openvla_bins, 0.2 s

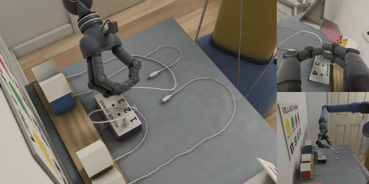R -32 -3 821, 46 88 -8, -75 34 -57, 0, tips 0 -13 158, 15 6 160, -15 12 159. Camera 813, -1 -51 -86

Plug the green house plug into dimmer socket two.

123 134 126 120 156 137 0 128 128 128 128 128 128 128 128 128
